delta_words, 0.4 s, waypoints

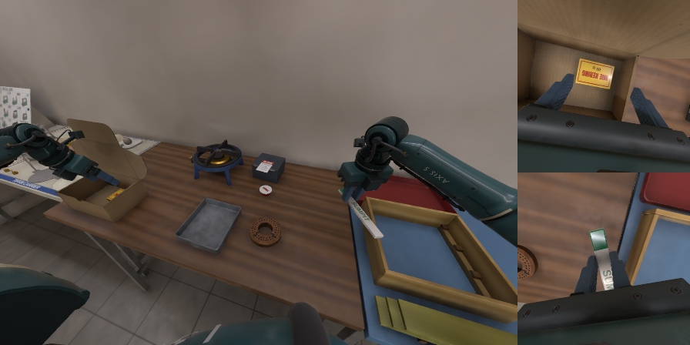R 269 359 363, 2 99 12, 99 -3 12, 21. L -526 371 456, 18 91 37, 95 -7 -30, 91. Base. Head 13 37. Camera 493, 0 60 80, 100 0 0

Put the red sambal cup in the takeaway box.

R left 26 up 14 near 50 tipnear 2 ccw 16 tipleft 2 close 2 L right 77 up 40 near 17 cw 2 close 6
